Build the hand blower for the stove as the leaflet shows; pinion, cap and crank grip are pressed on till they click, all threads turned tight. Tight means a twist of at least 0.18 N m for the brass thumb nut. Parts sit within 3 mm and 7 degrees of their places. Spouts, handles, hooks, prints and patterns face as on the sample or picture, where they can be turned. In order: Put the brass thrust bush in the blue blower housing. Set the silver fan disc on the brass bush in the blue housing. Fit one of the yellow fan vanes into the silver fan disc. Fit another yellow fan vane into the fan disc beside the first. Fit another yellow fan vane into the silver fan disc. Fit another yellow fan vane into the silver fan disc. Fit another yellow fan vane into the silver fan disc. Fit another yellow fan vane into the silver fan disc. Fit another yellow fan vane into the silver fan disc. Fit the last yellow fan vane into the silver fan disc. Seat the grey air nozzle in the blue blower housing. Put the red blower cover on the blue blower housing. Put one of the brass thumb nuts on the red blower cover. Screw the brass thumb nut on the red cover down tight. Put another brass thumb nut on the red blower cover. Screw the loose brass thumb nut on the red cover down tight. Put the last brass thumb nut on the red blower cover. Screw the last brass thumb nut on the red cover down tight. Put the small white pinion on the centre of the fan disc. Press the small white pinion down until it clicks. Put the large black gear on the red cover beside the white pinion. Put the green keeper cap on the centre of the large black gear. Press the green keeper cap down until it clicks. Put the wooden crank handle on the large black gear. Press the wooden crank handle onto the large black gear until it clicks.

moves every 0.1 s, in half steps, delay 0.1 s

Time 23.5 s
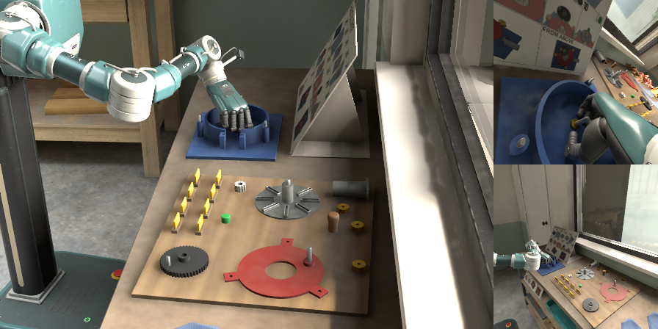C528 R488723708502600498563498422017t517525607i517569608m506544574r490540566l478539559e430672657

R500478502
R500460502
R498448502e508460497
R498440504e512434495
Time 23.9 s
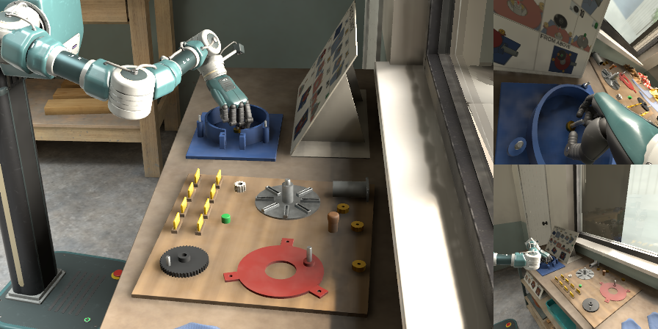C528 R488718708502600498563498422016t517525607i517569608m506544574r490540566l478539559e431670657

R498440502e512424497
R500452502e508438499
R500466502e504454498
R498484502
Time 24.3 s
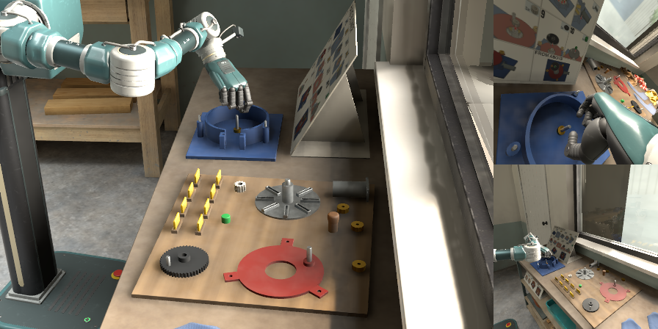C528 R488707708502600498563497422016t517525607i517569608m506544574r490540566l478539559e433657656

R498492502
hold
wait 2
Rt500498504i500504506m500500505
Rt500489513i498515515m499501521
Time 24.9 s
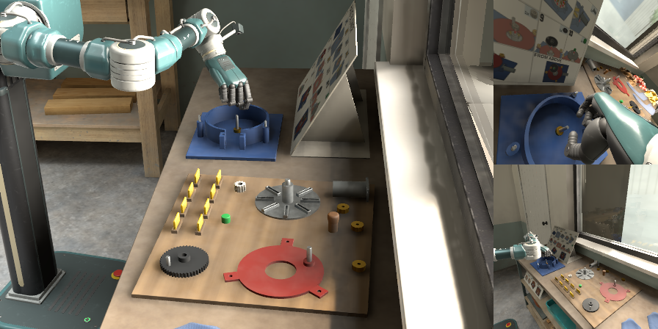C528 R488706708502600498563498422016t517525607i517569608m506544574r490540566l478539559e433654656

Rt500475517i501528516m499522542
Rt500469512i504530509m500555544
Rt499476504i504518502m500554528
Rt498487499i504508499m501539508
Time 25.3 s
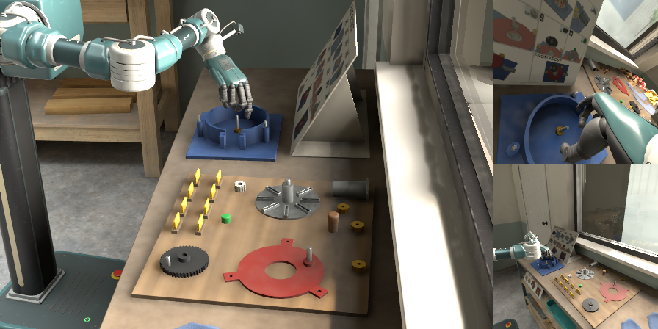C528 R488706708502600498563498422066t517501625i518598625m505565618r490540566l478539559e433654656

Rt498495498i504502499m501517499
hold
hold
R500494498t500503501i501500500m500499500
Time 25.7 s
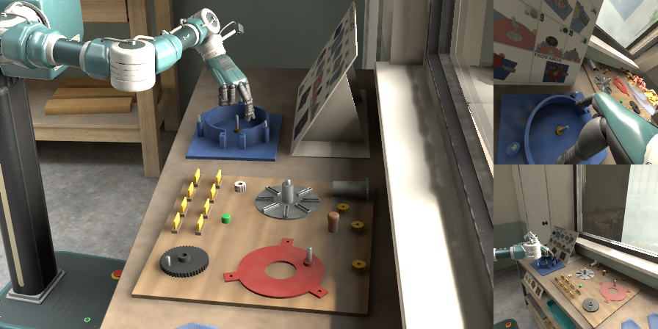C528 R488706708502600498563498422096t515489623i523603625m506605625r490540566l478539559e433654656

R503488490500496500500t500512502i501496500m500492500e499478488
R508480472500492500500t500517501i501491499m500487500e490462475
R513474455500488500500i500493499m500488500e481464463
R521472433500484500500t500511500i500496498m500488500e470474448
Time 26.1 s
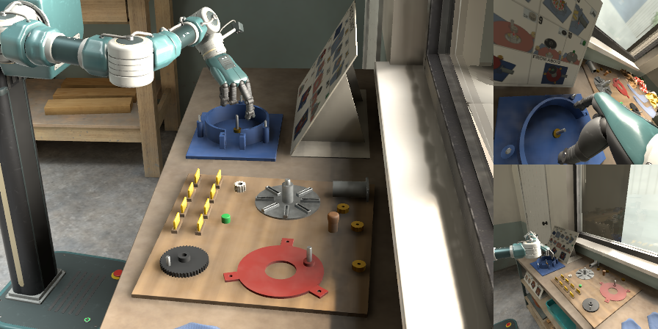C528 R489704706502600498565498424083t515499625i524596627m506598625r490540566l478539559e432650653

R526474418500480500500t500512500i500494499m500488500e458478435
R531478406500476500500t500513500i500489500m500488500e451490430
R531480400500474498500t500505500i500488500m500488500e447506430
R531486398500474498500t500503500i500488500m500495500e446510436
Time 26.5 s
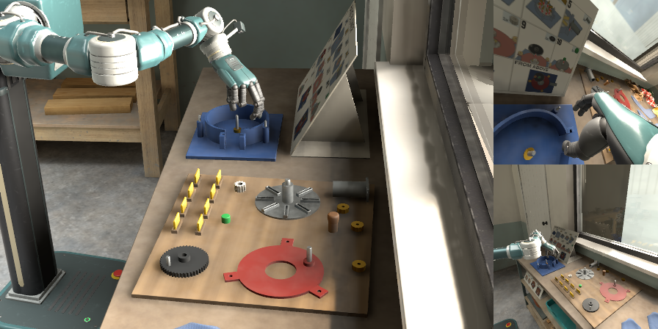C528 R494699690501600498574498433055t515514624i524586625m506583625r490540566l478539559e424645641

R531488396500474500500t500502500i500495500m500495500
R531494398500474500500i500496500
R533494398500474498500t500503500i500497500
R531498396500474498500t501518496i499489498m500491497r500500498l501501498
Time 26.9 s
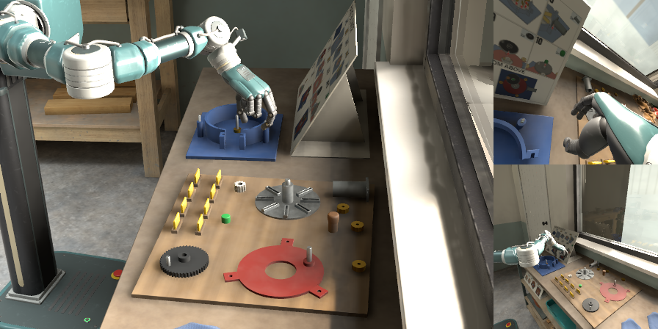C528 R501696668501600499586499448043t515518624i524576625m506575625r490540566l478539559e413647629

R531502396500474500500t500503500i500498500m500498500r500501500l501500500
R531506398500474500500t499497501i500503501m500502501r500500501e475508480
R533512400500474498500i501506501r500500501e483508487
R531514400498474498500e490510493
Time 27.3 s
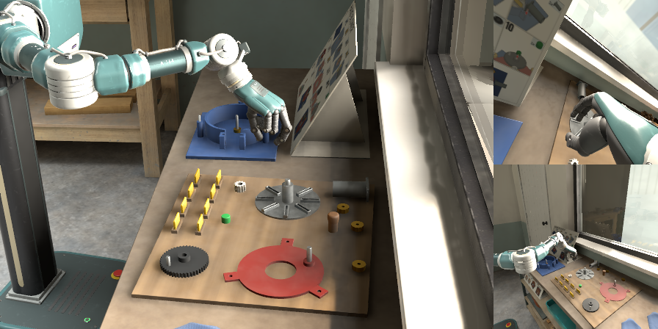C528 R507697646501600500594499465033t515524624i523572625m506572625r490540566l479539559e406648623

R529518404498474498500t500498500
R526516418500478498500
R520518435500482498500
R513514457498488500500
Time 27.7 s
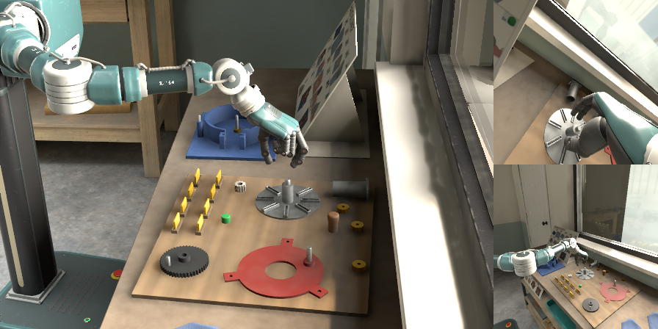C528 R513701626501600500598499482040t515520625i524575625m506574625r490540566l479539559e406651623

R506510474498494500500
R503504490
hold
hold
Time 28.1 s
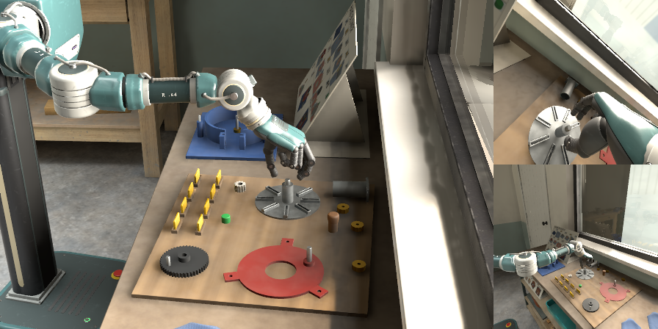C528 R516703619501600500599499487040t515519625i524575625m506574625r490540566l479539559e408654625

hold
R498498502
hold
hold
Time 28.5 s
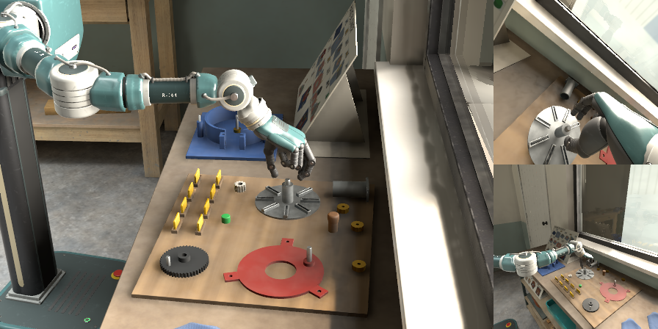C528 R516703619501600500599499487040t515519625i524575625m506574625r490540566l479539559e408654625

R498498504500498500500
hold
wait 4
R498496504
hold
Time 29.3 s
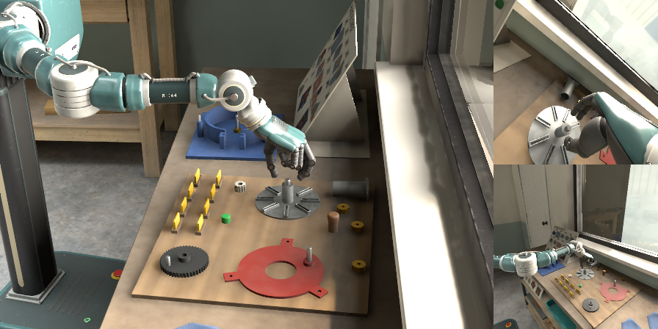C528 R516703619501600500599499488040t515519625i524575625m506574625r490540566l479539559e408654625

hold
hold
R498506502
R500514502498500500500
R500528504
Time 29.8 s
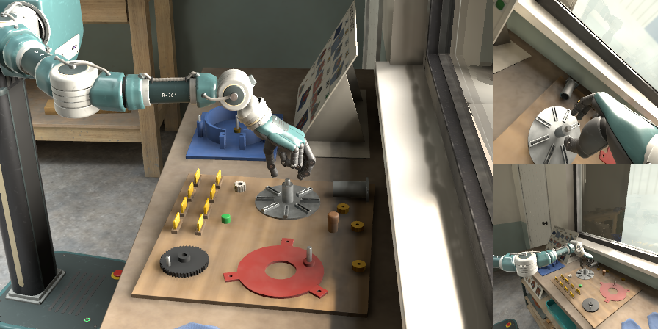C528 R516703619501600500599499488040t515519625i524575625m506574625r490540566l479539559e408654625

R500538504498502502500
R498542504
R498536502t500504500i500497500m500497500
R496524502t500506500i500495500m500495500
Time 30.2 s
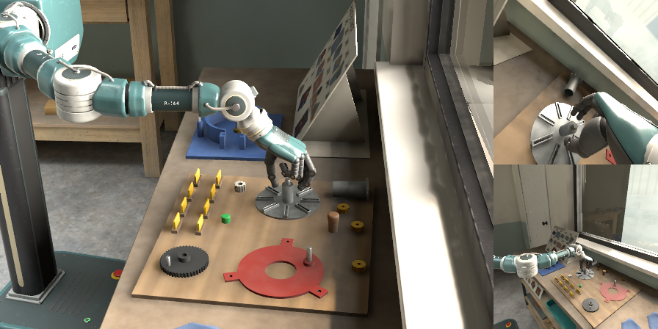C528 R516711620500600499599500487040t515519625i524575625m506574625r490540566l479539559e409657626

R498512502i500495500m500495500
R498504504t500505500i500495500m500495500
Rt500505500i500495500m500495500
Rt500505500i500495500m500495500
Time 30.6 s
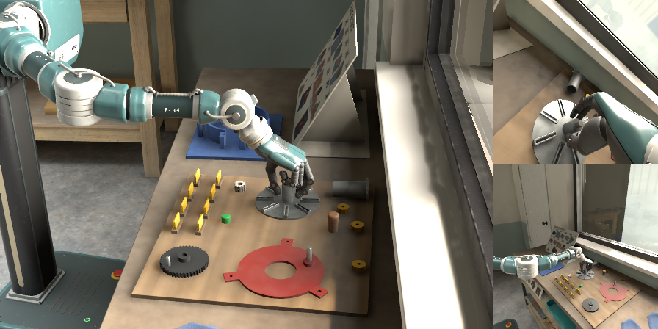C528 R516714619500600499599500487029t515525625i524569625m506569625r490540566l479539559e409659626

Rt500505500i500495500m500495500
Rt500499500i500494500m500495500
Ri500494500m500495500
Rt500506499i499498499m500498499
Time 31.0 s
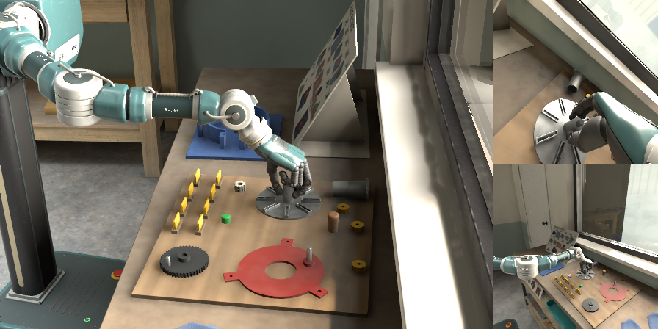C528 R516714620500600499599500487019t515529625i524563626m506563626r490540566l479539559e409659626

R498498502t502518495i499496498m500496497r500500498l500501498
Rt503527491i498492497m500492496r500500497l500500497
Rt503527490i498488496m500489495r500500497
Rm499488495r500500497l501500498
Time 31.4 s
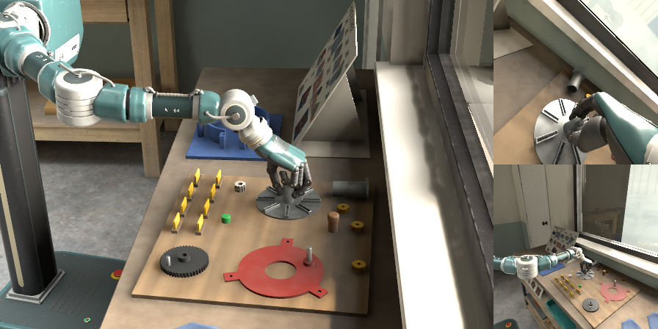C528 R516715619500600499599500487016t515531624i524562625m506562625r490540564l479539558e409659626

Rr500500497l501501498
Rr500500497l501501498
Rr500500497l500500498
Rl500500498
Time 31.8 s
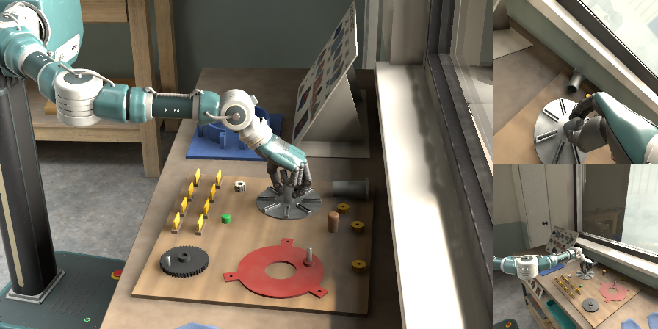C528 R516715619500600499599499487015t515532624i524562625m506562625r490540561l479540555e409659626

R498496504r500501497l500500498
R498492506
R495484512
R490476525i498487495r500501499l500501499e494482494
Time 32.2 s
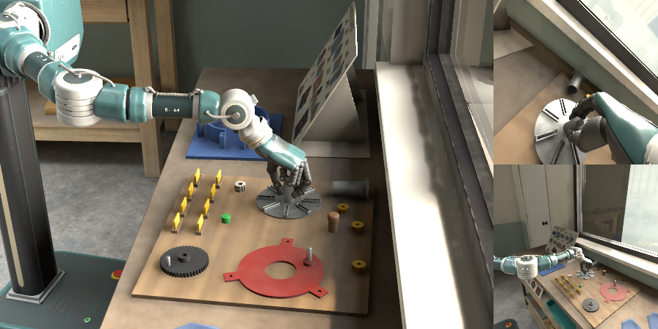C528 R516714620500600499599500487015t515532624i524562625m505561625r490541558l479540552e409659626

R485470543t502521493i498488496m500490496
R477466567t502518494i498490497m500491497r499501499
R472462584500498500500t502521493i498489496m500490496r499501499l500501499
R467464598t502524491i498487495m500489495
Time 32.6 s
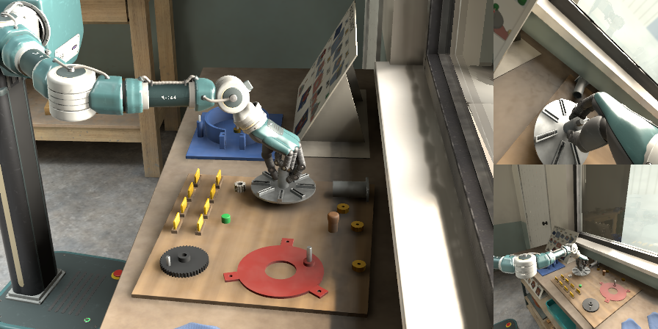C528 R513709630501600499599499487015t515532624i524562626m506562625r490542557l478541551e406655623

R467464606t502525490m500488494r500501499
R465468608
R467468608e508480505
R467470608
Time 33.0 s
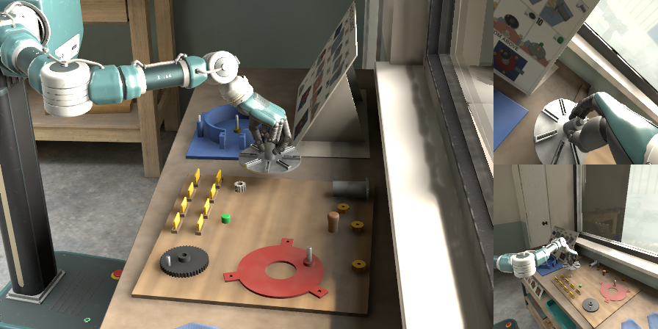C528 R506702650501600499599499488015t515532624i524562625m506561625r490543556l478542551e404652622

R464472610
R464476610
R464482610
R464488610500498502500e532488526
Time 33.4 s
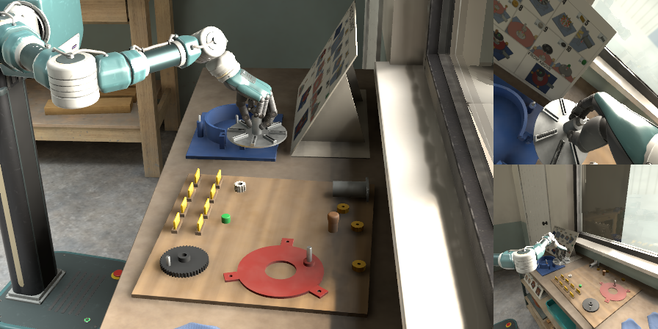C528 R499697673501600499599499488015t515532624i524562625m506561625r490543556l478542551e408649624

R464492610e540486535
R464498610
R467506606
R472512592
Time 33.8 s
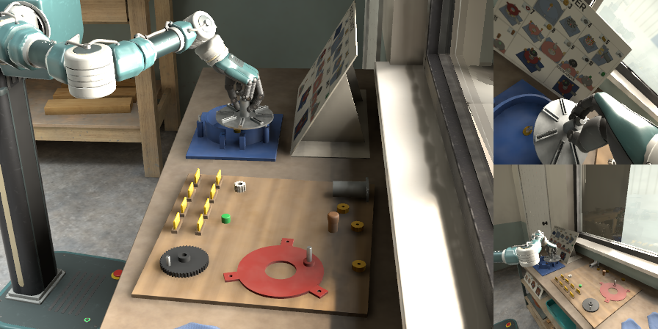C528 R493696695501600499599499489015t515532624i524562625m506561625r490543556l478542551e415646631

R477516575
R482518551
R488516531
R493508516t504524491
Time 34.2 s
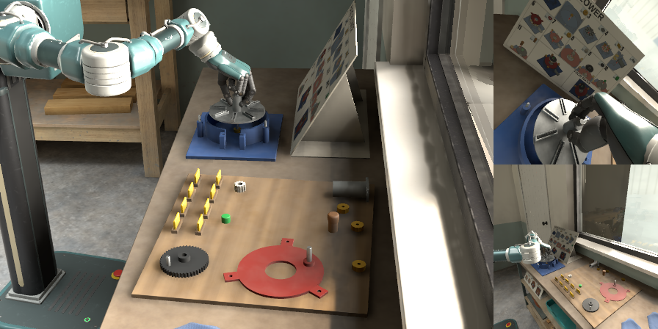C528 R489700708501600499599499489015t514532624i524562625m506561625r490543556l478542551e422649638

hold
hold
hold
hold
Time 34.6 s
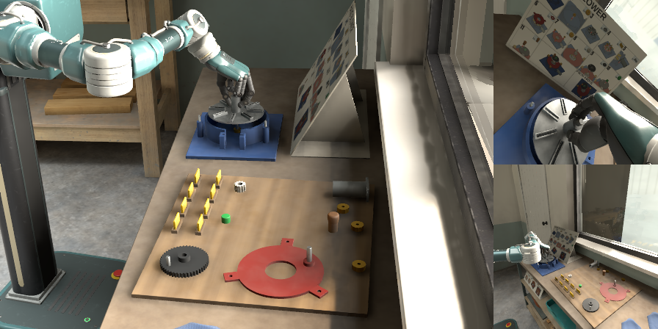C528 R488701709501600499599499489015t516532624i524562625m506561625r490543556l478542551e423649639

hold
R500500500
hold
hold
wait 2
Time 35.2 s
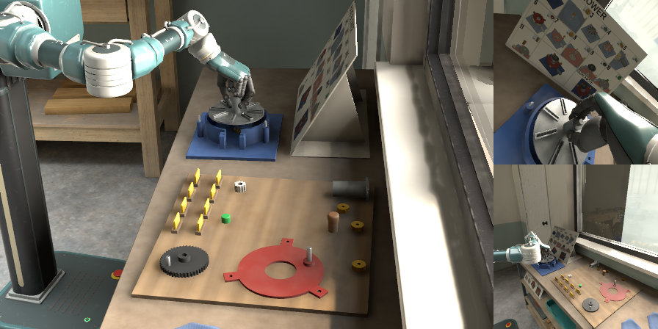C528 R488701709501600499599499489015t516532624i524562625m506561625r490543556l478542551e423650639

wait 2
R498500502498492498500
R498502502498484496500
R498504502
R498504502
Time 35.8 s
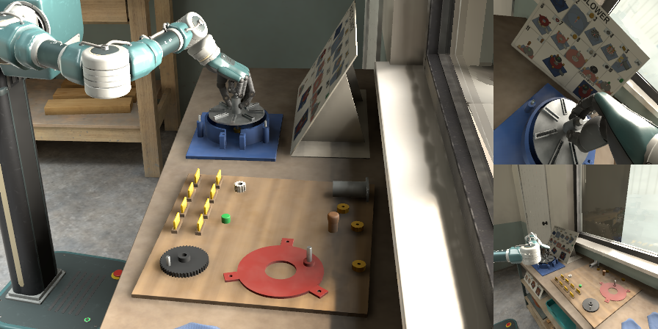C528 R488702709502600498600498495015t516532624i524562625m506561625r490543556l478542551e422650638

R498506504e500500500
R500506504e502498502
R500504504
R498504502
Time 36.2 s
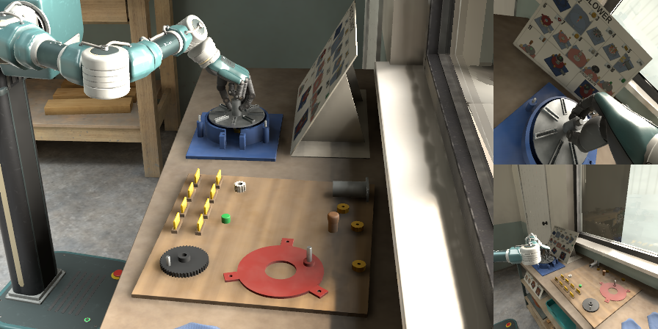C528 R488704709502600498600498496015t516532624i524562625m506561625r490543556l478542551e422650638

R498502502
hold
R500498504500498500500
hold
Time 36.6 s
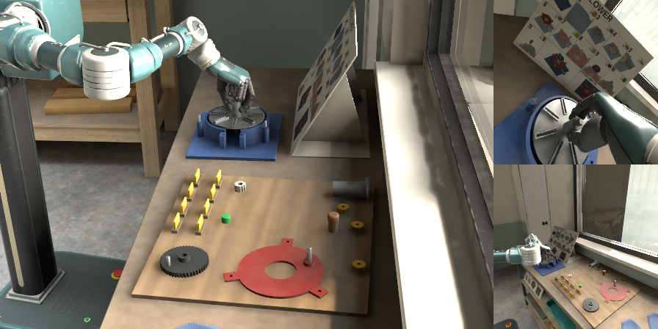C528 R488704709502600498600498496015t516532624i524562625m506561625r490543556l478542551e422651638

R498498502t502524491i497486495m499490495
hold
hold
hold
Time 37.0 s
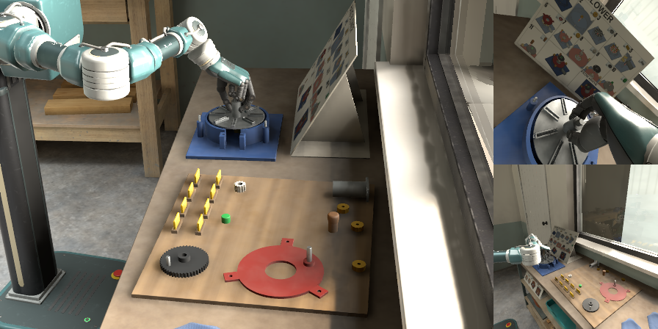C528 R488704709502600498600498497015t515532624i524562625m506561625r490543556l478542551e422651637

hold
R498506502
R498516502
R500528502
R500534502
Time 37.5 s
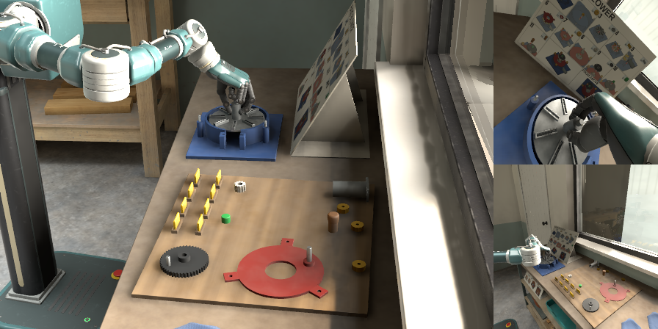C528 R488707709502600498600498497015t515532624i524562625m505561625r490543556l478542551e422652637

R498530502
R498520502t501518494i498489496m500493497
Rt500506498i499496499m500497499
Rt500499500i500501500m500501500
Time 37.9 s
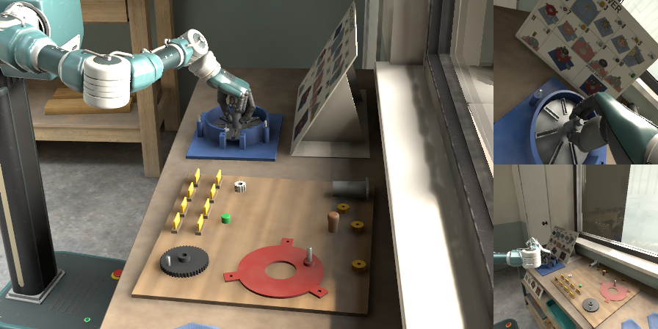C528 R488712709502600499600498497015t515532624i524562625m505561625r490543556l478542551e422655638

Rt500499500i500501500m500501500
Rt500499500i500502500m500502500
Rt500498500i500502500m500502500
R500500502t500494500i500505500m500506500r500499501l500499501
Rt500492500i500507500m500508500r500499502
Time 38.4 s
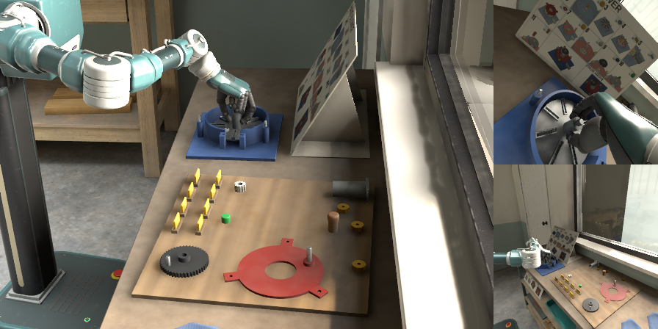C528 R488712709502600498600498497021t515529624i524566626m506564625r490543556l478542551e422656638

Rr500498506l500499504
Rm501504500r500499504
Rl501499506
Rr500498503
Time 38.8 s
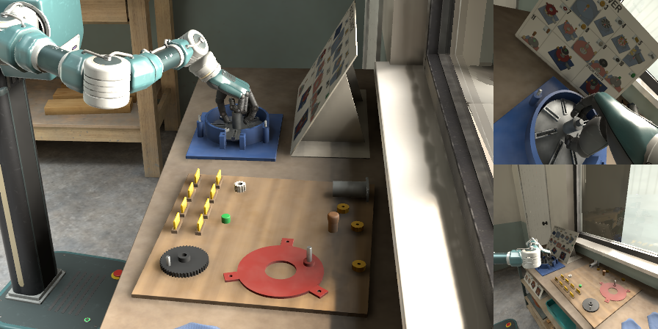C528 R488712709502600498600498497035t515522624i524572626m506572625r490541561l478540555e422656638

Rr500498503l501499504
Rr500499503
hold
Rr500501501
Rr500501501
Rr500501501
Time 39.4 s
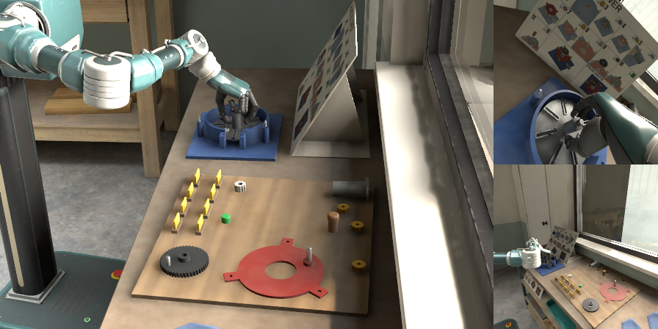C528 R488712709502600498600498497036t515521624i524572626m506572625r490540565l479539559e422656638

hold
Rr500500501
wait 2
R498494502
R498486502
R498474502
R498464502t500503500i500496500m500498500e498476496
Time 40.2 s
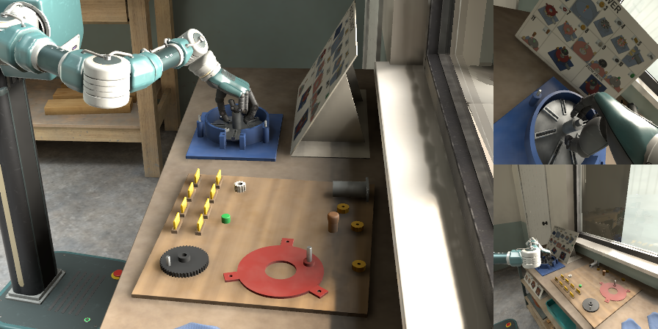C528 R488711709502600498600498497036t515521624i524572626m506572625r490540566l479539559e421655638

R498454498t500508500i500494500m500495500e496468494
R497450490500502500500t500505500i500494500
R494460472t500504500i500494500m500495500
R491472451500504500500t500504500i500495500m500495500
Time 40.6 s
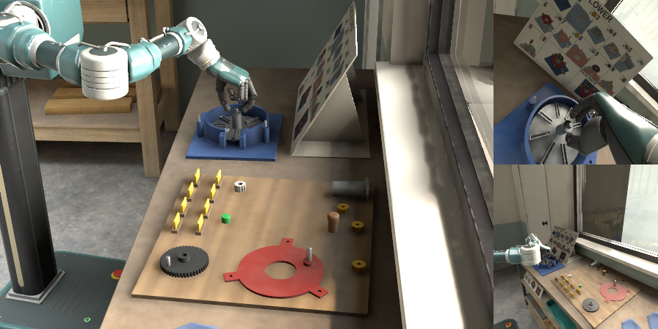C528 R488703708502600499600498496026t515527624i524567626m506568625r490540566l479539559e421650637

R489488429500504500500
R486500413500506500500t500505499i499496499m500498499
R483510401500506500500t501517495i498491497m499492497r500501498l500500498e434506443
R483514397500506500500t500503499i500499499m500498499r500501500l501500500e428502443
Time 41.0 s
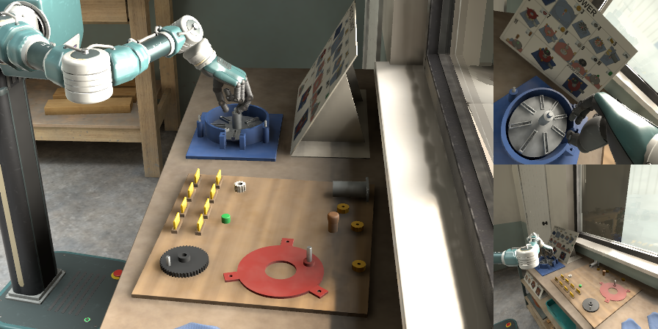C528 R486700694502600499600498493016t515531624i524562625m506563625r490540566l479539559e412649628

R483518395500506502500t501509497i500497499m500495499r500500498l500500499e427504451
R483518395500508502500t499491503i501506502m500504502r500500501l500500501e429506457
R483518395500508500500m500503502e427508461
R483518397500506500500e430510467
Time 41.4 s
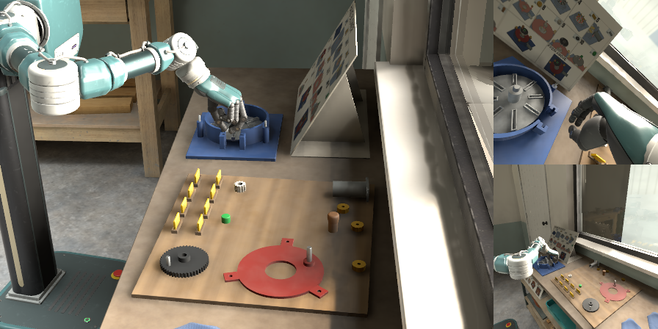C528 R483703672501600499599499488004t516539622i523558624m506559624r490540565l479539559e397650617

R485518399500506500500e434506471
R486518407500506500500
R487518425500506500500
R490516443
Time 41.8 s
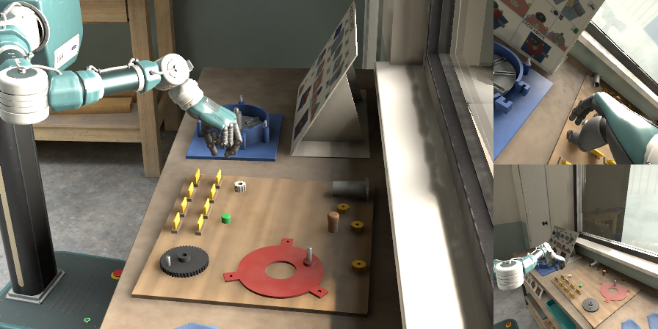C528 R479707651501600499599499484016t515531625i524562626m506562625r490540566l479539559e384651612

R494516466
R497512482498502500500
R498506496
hold
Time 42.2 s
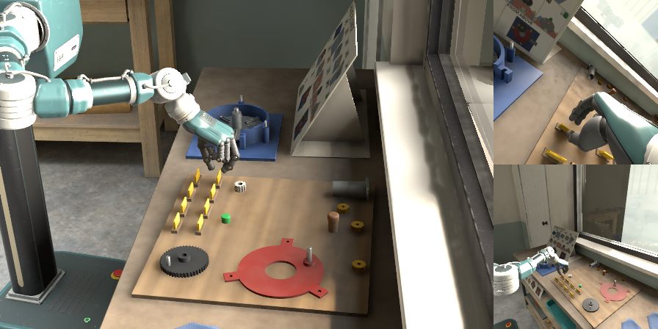C528 R478711642501600499598499482016t515531625i524562626m506562625r490540566l479539559e379652610

hold
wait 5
R500504504
R500512504
R498520502500498502500
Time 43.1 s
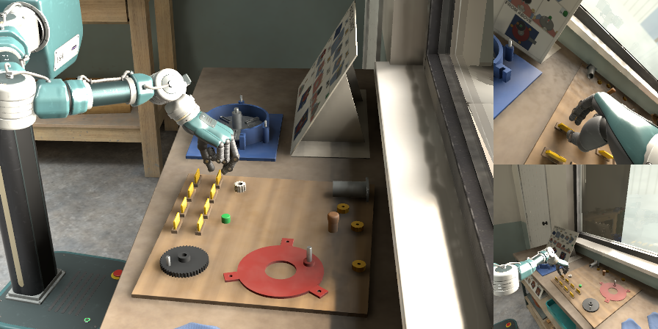C528 R478711642501600499598499482016t515531625i524562626m506562625r490540566l479539559e379653610

R498522502t500504500i500497500m500497500
R498518502t500506500i500494500m500495500
R500512504t500506500m500495500
Rt500506500i500494500m500495500
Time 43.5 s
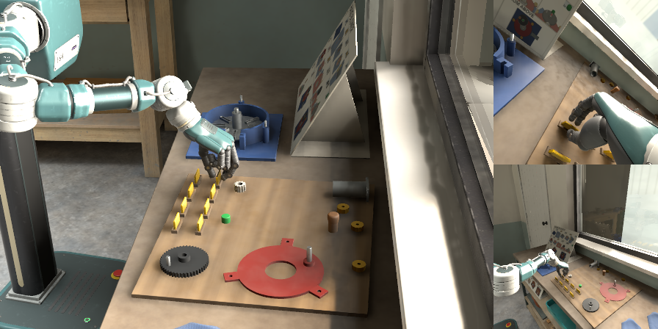C528 R478715642500600499599500483010t515534625i524560626m506560625r490540566l479539559e380654610

Rt500505500i500494500m500495500
Rt500505500i500494500m500495500
Rt500504499i500498499m500499499
Rt501509497i499497498m500498498r500500499l500500499
